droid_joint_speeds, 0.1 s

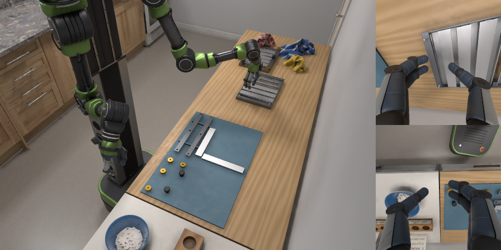R joints 17 -14 137 -34 -98 -133, 343 -364 1035, 0 0 -100, -23 97 0, 39, tips 0 -28 145, 12 27 147, -12 27 147. L joints 36 16 91 -19 -82 -135, 485 532 956, 3 -18 -98, 16 97 -17, 39, tips 0 29 145, 12 -28 146, -12 -27 147. Torso joints 737. Base. Camera 956 -752 1904, -42 59 -69, 82 58 0

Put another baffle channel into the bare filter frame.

[0.00, 0.00, 0.00, 0.00, 0.00, 0.00, 0.69, 0.000, 0.000, 0.000, 0.000, 0.000, 0.000, 0.000, 0.000, 0.000, -0.46, -0.40, 0.52, 0.05, 0.05, -0.25, 0.69, 0.000, 0.000, 0.000, 0.000, 0.000, 0.000, 0.000, 0.000, 0.000, 0.000, 0.000, 0.000, 0.00]
